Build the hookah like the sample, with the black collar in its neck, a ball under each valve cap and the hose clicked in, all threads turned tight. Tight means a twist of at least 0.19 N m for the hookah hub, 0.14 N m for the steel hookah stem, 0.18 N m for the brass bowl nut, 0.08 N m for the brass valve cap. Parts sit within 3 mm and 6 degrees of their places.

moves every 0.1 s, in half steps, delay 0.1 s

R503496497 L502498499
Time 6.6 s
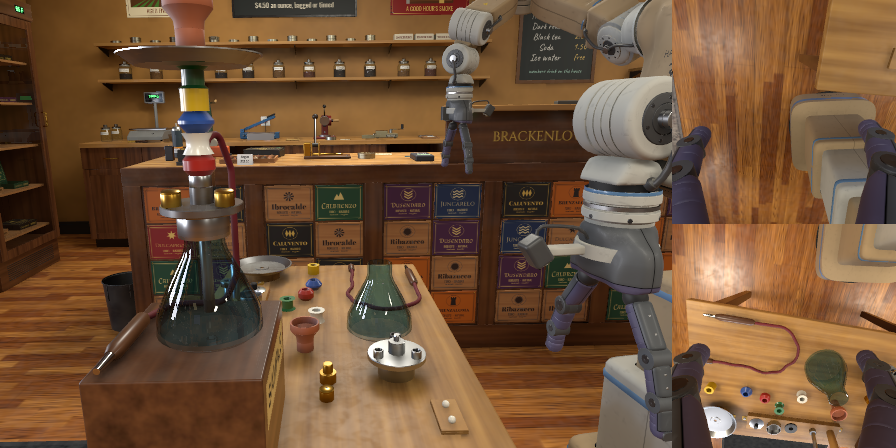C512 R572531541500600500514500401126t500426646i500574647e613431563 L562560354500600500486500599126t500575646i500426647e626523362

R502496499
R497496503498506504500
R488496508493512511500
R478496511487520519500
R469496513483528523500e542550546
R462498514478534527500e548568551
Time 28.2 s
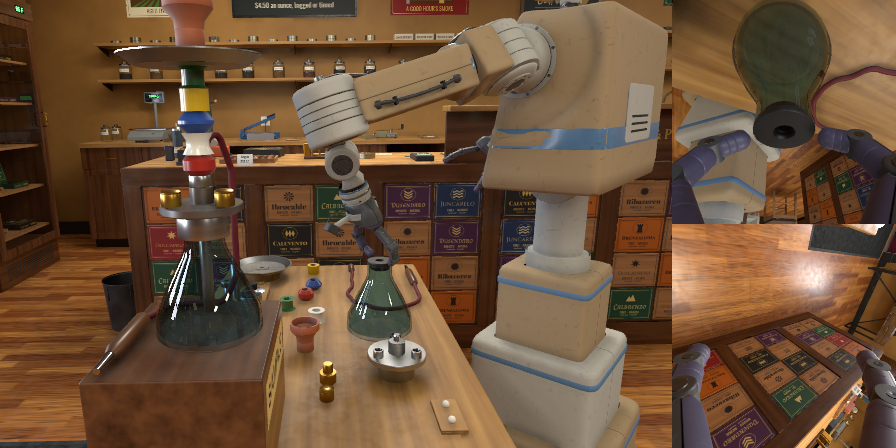C512 R605551652432571519427433489126t500426646i500574647e700505613 L524576497535591521449499586054t500535634i500464635e499500430

Li500501500
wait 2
L499482496
L495466494
L492460494e493470498
L495468494
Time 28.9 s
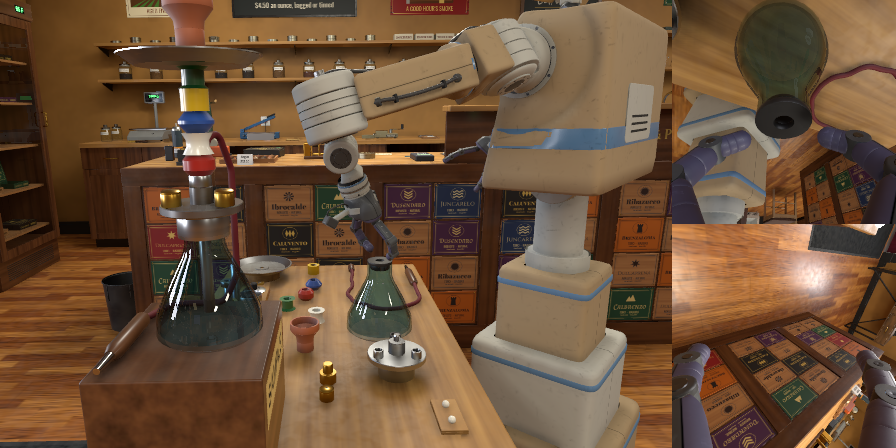C512 R605551652432571519427433489126t500426646i500574647e700505613 L523571497535591522449499586054t500536635i500465635e499498430

L497480497
hold
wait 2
Lt500501501i500498501
Lt500510507i500490507
Lt500522512i500476512
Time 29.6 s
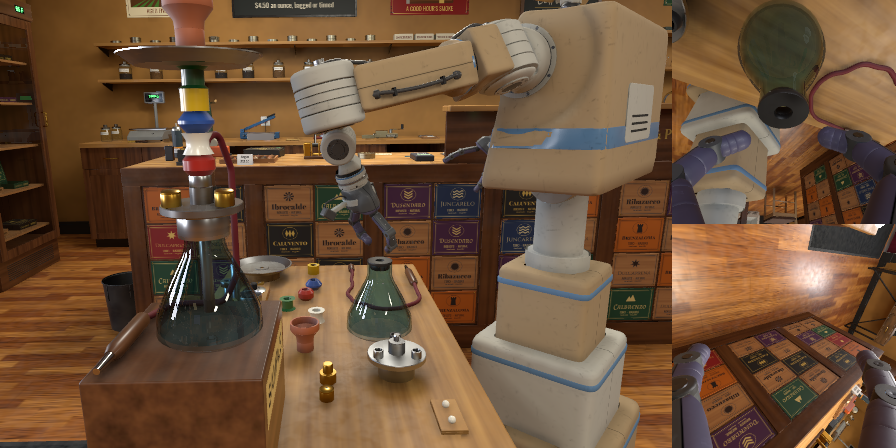C512 R605551652432571519427433489126t500426646i500574647e700505613 L523568496535591522449499586059t500538637i500462637e498495429

Lt500533510i500467510
Lt500527505i500472505
Lt500517500
hold
hold
hold
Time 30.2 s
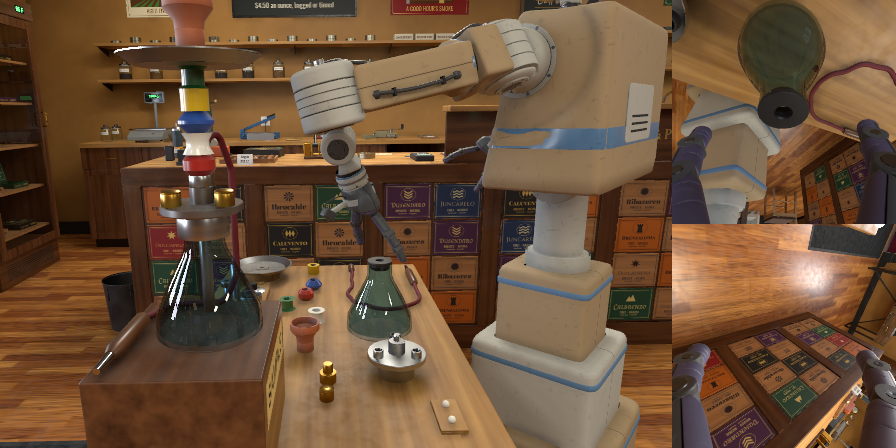C512 R605551652432571519427433489126t500426646i500574647e700505613 L523568496535591521449499586126t500575646i500426647e498495429

L481496490494492502500t500488500i500512500
L456496479488484502500e496480501
L432496469483476501500t500489499i500510499e493464501
L415496462480468501500t500493499i500509499e494460500
L403496457480464504500t500494500i500511500e493460504
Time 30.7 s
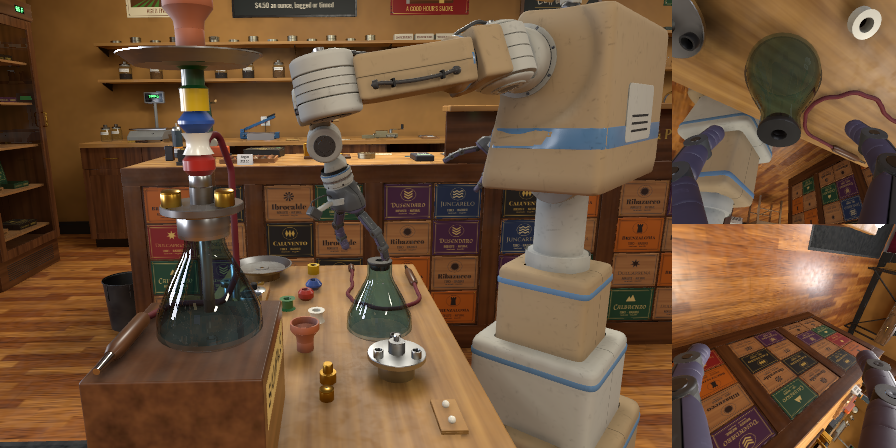C512 R605551652432571519427433489126t500426646i500574647e700505613 L512568492532593517439506579106t500562646i500439647e498491429

L397494456480462507500t500494500i500512500e492460509
L396492455479460510500t500494500i500512500e490462513
L397492456481460511500t500493500i500511500e491466518
L398492458483462511500t500493500i500512500e490468522
L395492460486464514500t500492500i500512500e491468526
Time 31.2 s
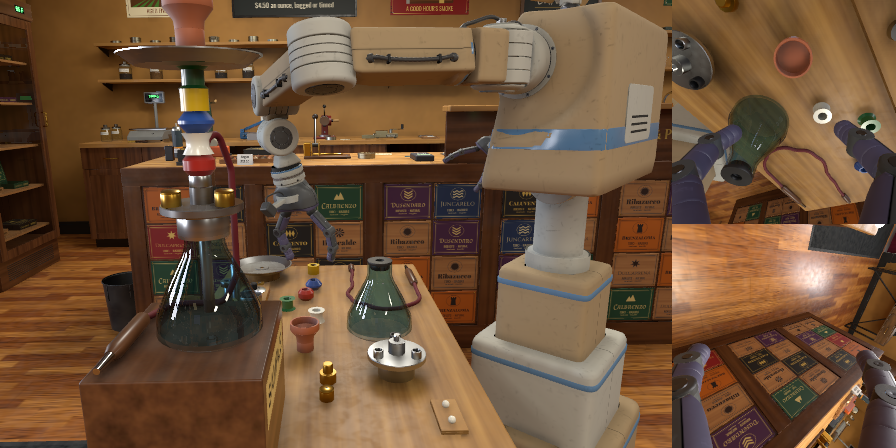C512 R605551652432571519427433489126t500426646i500574647e700505613 L485567481521597510415513551079t500552646i500456647e497481430

L394492462486466517500t500492500i500512500e492478533
L395492466486468517500t500492500i500512500e487488543
L400492472487472519500t500492500i500510500
L412492480489478518500t500489500i500505500
L432494485492484515500t500488500i500504500
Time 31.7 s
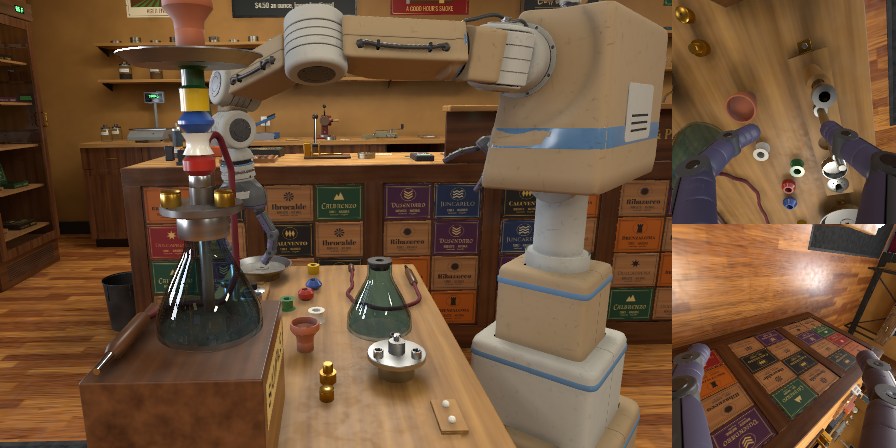C512 R605551652432571519427433489126t500426646i500574647e700505613 L456565471505600503402505522048t500538646i500473647e494476441

L454496489493490511500t500488500
L476498494497494508500t500498499i500506498
L494498500498498504500t500496500i500501500
hold
hold
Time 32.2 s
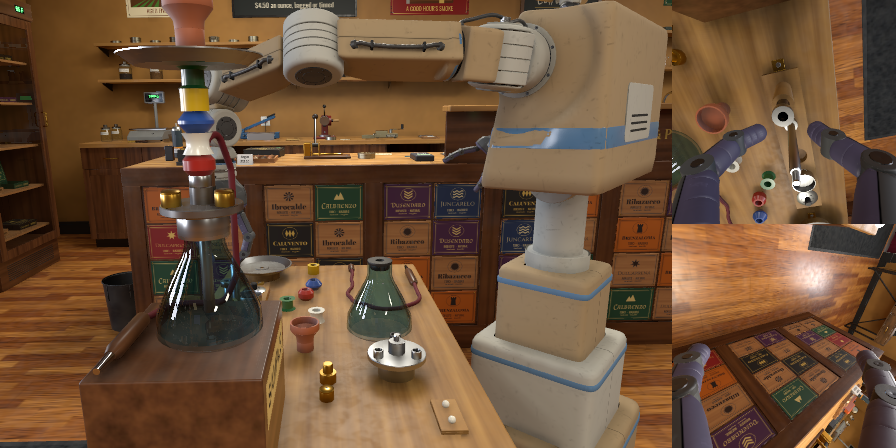C512 R605551651432571519427433489126t500426646i500574647e700505613 L449565470500600500401500516034t500527646i500476646e493477445

hold
hold
L503522497
L503548497
L504560499
L504556499
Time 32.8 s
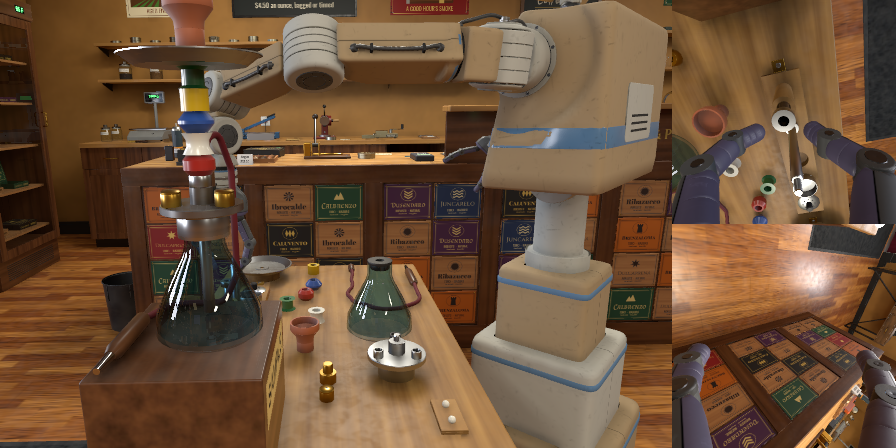C512 R605551652432571519427433489126t500426646i500574647e700505613 L449572470500600500401500517034t500526646i500475647e493481447

L503544497
L502532499
L502516499
hold
hold
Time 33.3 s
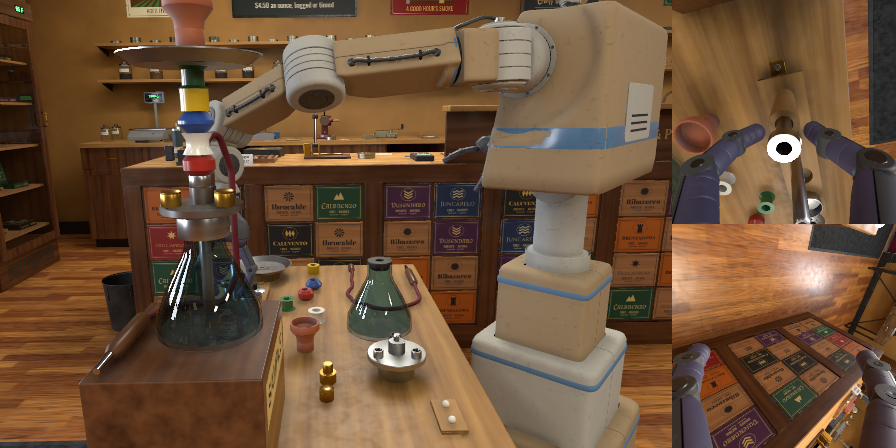C512 R605551652432571519427433489126t500426646i500574647e700505613 L449581470500600500401500517034t500526646i500475647e493486449

hold
Lt500494500i500505500
L503496500
Lt500494500i500505500
Lt500494500i500506500
Lt500494500i500505500
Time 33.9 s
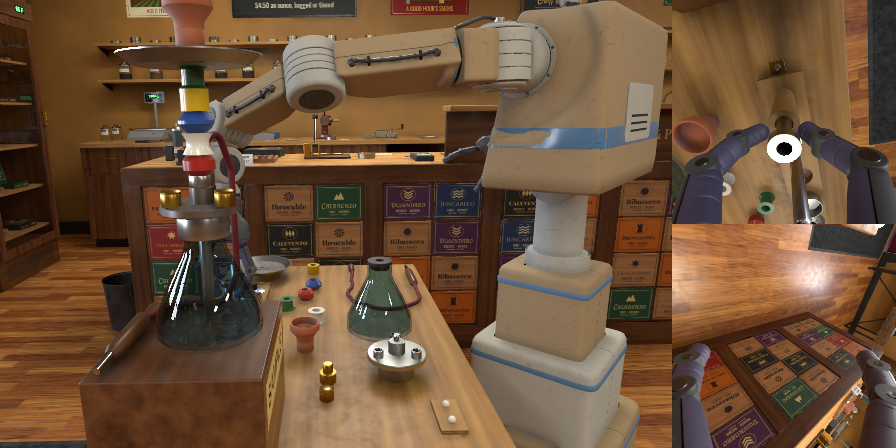C512 R605551652432571519427433489126t500426646i500574647e700505613 L449581470500600500401500517024t500520646i500480647e493486448

Lt500494500i500506500
Lt500494500i500506500
Lt500494500i500506500
Lt500492496i500511495
Lt500479488i500531482
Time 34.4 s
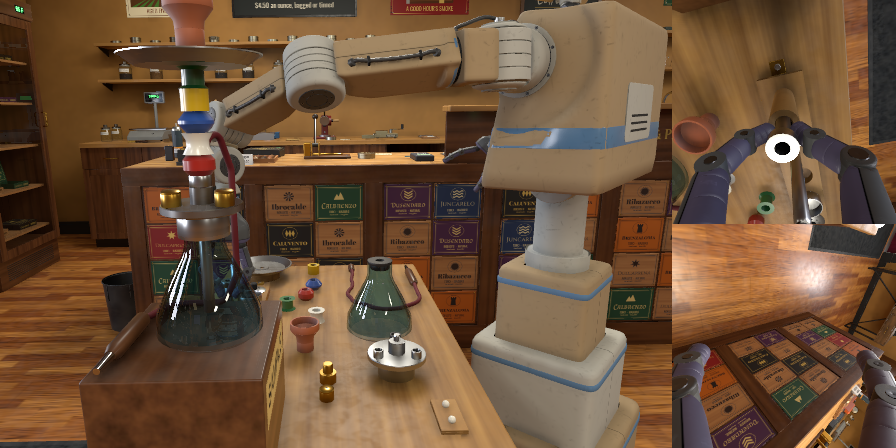C512 R605551652432571519427433489126t500426646i500574647e700505613 L449581470500600500401500517011t500513647i500485648e493486448

Lt500468478i500545466
Lt500466476i500547462
Lt500466477i500548463
hold
Lt500467478
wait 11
L503466497
L503434497
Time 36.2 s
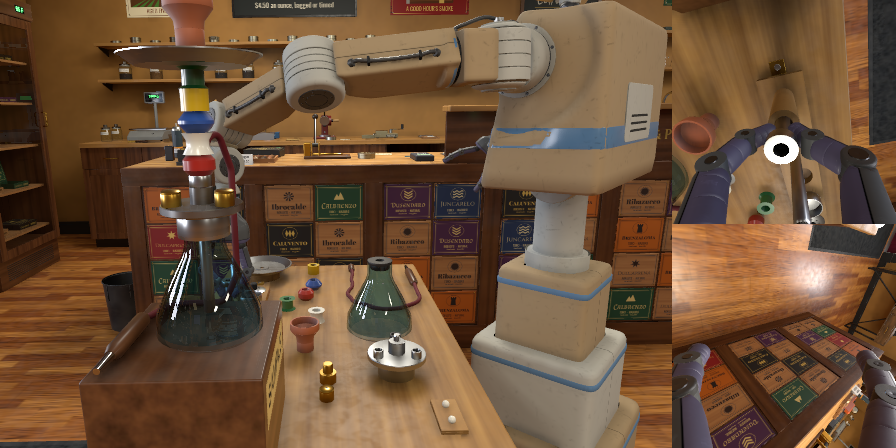C512 R605551652432571519427433489126t500426646i500574647e700505612 L449581470500600500401500517007t500511645i500487646e493485448

L504410499
L504402502
L507400505500502500500
L513406515500510500500e504446499
L541428549503528500500e506450500
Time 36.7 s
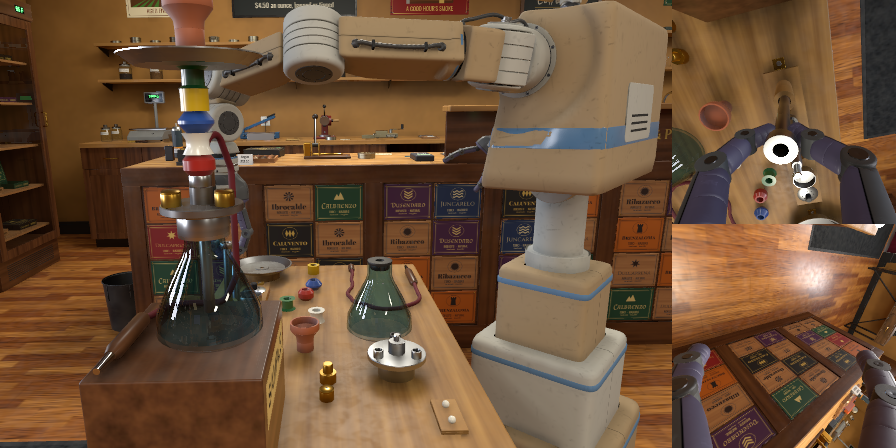C512 R605551651432571519427433489126t500426646i500574647e700505612 L450558471499600500402499518007t500510645i500487646e494471443

L570460585503544500500e505462509
L587486605500550500500e502472530
L591502609499546498500e499480554
L593512610499542498500
L593516610499540498500
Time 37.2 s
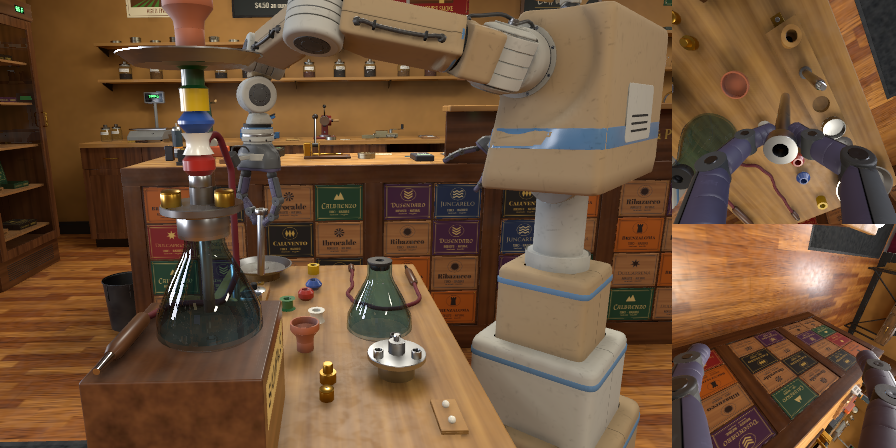C512 R605551652432571519427433489126t500426646i500574647e700505613 L468551494499600501415499552007t500510645i500487646e494465451

L591518604500536497500
L584518596500532497500
L568514576502526499500
L547510552502518499500
L526504525502510499500
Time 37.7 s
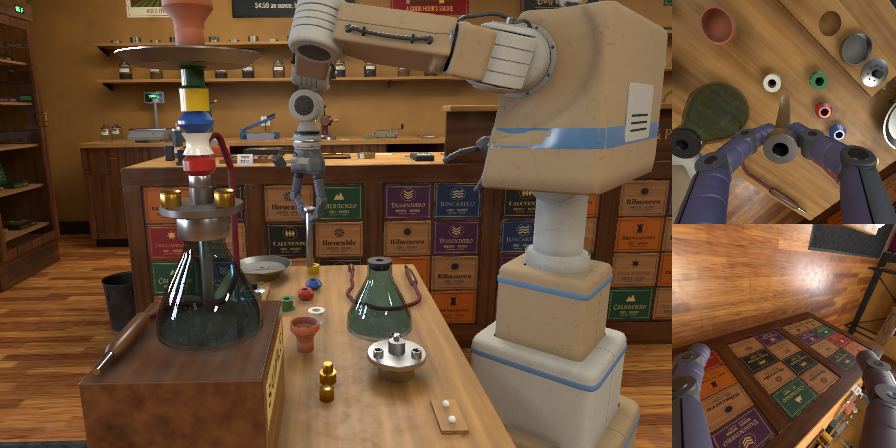C512 R605551652432571519427433489126t500426646i500574647e700505613 L488556518499600500433500574007t500510645i500487646e496466469

L508500506
hold
hold
Li500548462
hold
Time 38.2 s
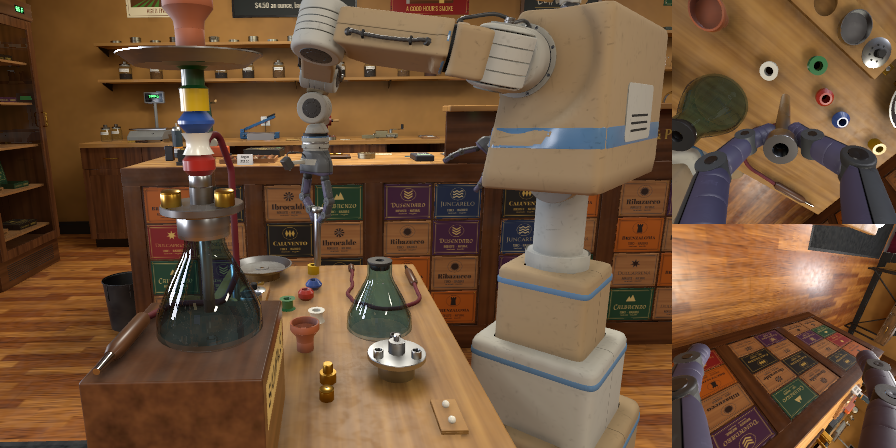C512 R605551652432571519427433489126t500426646i500574647e700505612 L490557520500600500435500576007t500510645i500487646e496467470

hold
hold
hold
B497502505
B487507518
B473513536
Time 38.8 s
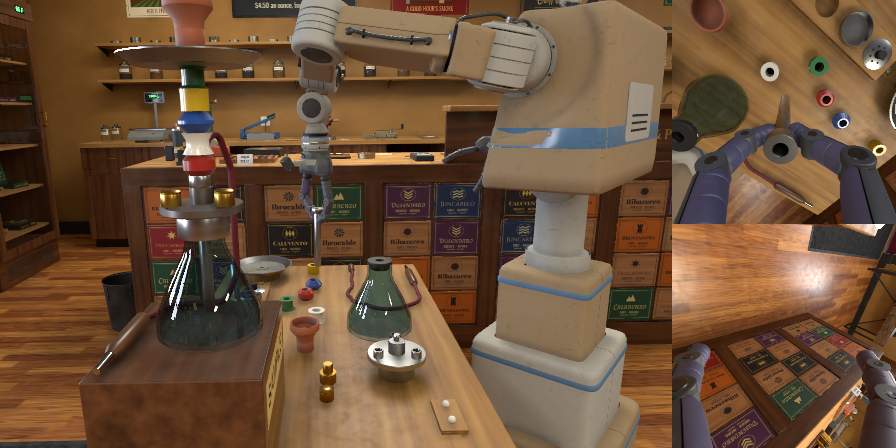C512 R604551651432571518427433488126t500426646i500574647e700505612 L490557518500600500434500575007t500511645i500487646e496467469

L501496489 B462518552
B457521558
B459520556
B467516546
B480510529
